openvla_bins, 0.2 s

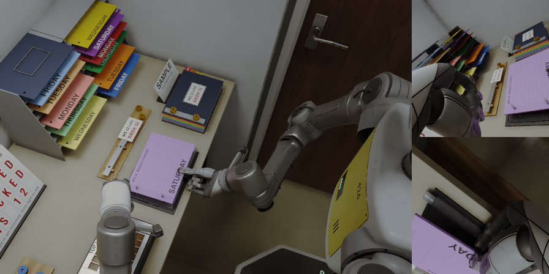R -71 109 1236, -95 -25 19, 1 57 82, 0, tips 17 43 134, 21 57 135, 7 48 68, -11 47 60. L -209 166 1046, -13 33 94, 18 94 -30, 0, tips 25 -66 95, 24 -59 110, 6 -43 69, -11 -41 63. Base. Camera 1128, 8 -57 -82

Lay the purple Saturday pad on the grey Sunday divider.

127 130 131 120 142 118 0 128 121 131 127 136 131 128 128 128 128 128 128 128 128 128 128 128 128 0 128 128 128 128 128 128 128 128 128 128 128 128 128 128 128
